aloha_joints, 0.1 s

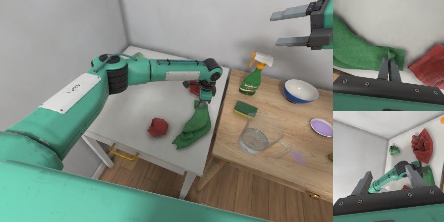R joints 93 65 -76 113 -75 40 -128, 622 -196 1171, 53 74 -42, 20 -59 -78, 80. L joints 78 4 -97 64 82 -78 158, 657 -49 779, 0 0 -100, 99 12 1, 4. Torso joints 591. Base. Head 12 52. Camera 129 14 1374, 60 13 -79, 21 -98 0
[1.370, 0.075, -1.689, 1.125, 1.436, -1.362, 2.763, 0.04, 1.624, 1.133, -1.330, 1.967, -1.306, 0.697, -2.240, 0.73, 0.591, 0.000, 0.000, 0.000, 0.210, 0.907]

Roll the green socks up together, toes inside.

[1.370, 0.074, -1.689, 1.124, 1.436, -1.364, 2.768, 0.37, 1.624, 1.132, -1.330, 1.967, -1.306, 0.697, -2.240, 0.73, 0.591, 0.000, 0.000, 0.000, 0.210, 0.906]
